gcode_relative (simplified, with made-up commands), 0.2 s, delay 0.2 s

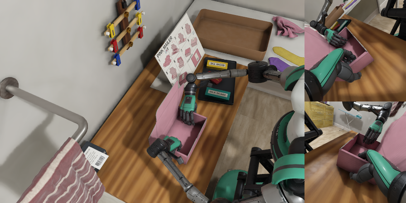R 458 -141 23, -32 25 -91, 4 97 25, 30, tips 15 24 124, 21 69 126, 4 69 125, -12 70 121, -29 71 109. L 486 95 54, -3 1 -100, 24 97 0, 38, tips 15 -20 124, 21 -73 126, 4 -73 125, -12 -73 121, -27 -76 109. Base. Camera 323 652 1195, 26 -56 -79, -93 -38 -4

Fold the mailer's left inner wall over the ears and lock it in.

T1 G91 G1 X-0.5 Y-0.1 Z5.7 A0.0 B0.0 C0.0 S30.3
T2 G91 G1 X0.0 Y0.0 Z0.0 A0.0 B0.0 C0.0 S38.0
